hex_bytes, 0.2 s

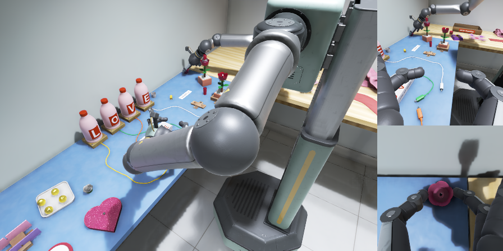R -45 682 1385, -54 77 32, 51 0 86, 39, tips 0 -29 145, 23 98 133, 0 28 147, -23 101 131. L -74 499 608, 39 14 91, 92 0 -40, 46, tips 0 33 129, 23 -96 135, 0 -31 131, -23 -103 129. Base. Camera 1492, -3 65 76, 100 4 0

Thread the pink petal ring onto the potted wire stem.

800800800800800800CEE8008197F78007D882C8007B27EB8007CD831800800800800800800A19800800800800800800800800800800800800800800800
